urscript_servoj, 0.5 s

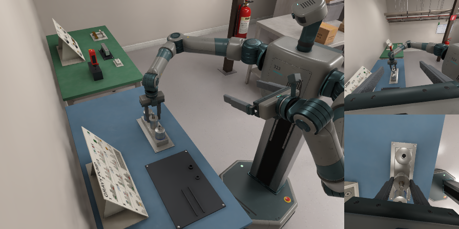R joints 80 70 -91 100 -96 80 140, 553 -492 107, 0 0 -100, -94 33 0, 55. L joints 74 24 -24 95 -60 88 -20, 547 37 577, -24 -92 -31, -97 22 9, 128. Torso joints 800. Base. Camera 1185 405 1076, -49 -57 -65, -75 66 -1
servoj([1.3925, 1.2172, -1.5822, 1.7408, -1.6673, 1.4040, 2.4370]) # right
rq_move(145) # right
servoj([1.2938, 0.4162, -0.4211, 1.6549, -1.0452, 1.5387, -0.3495]) # left
rq_move(0) # left
set_torso([0.800])
set_base([0.000, 0.000, 0.0000])

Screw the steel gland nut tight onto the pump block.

servoj([1.3848, 1.2187, -1.5728, 1.7437, -1.6660, 1.4023, 2.5921]) # right
rq_move(164) # right
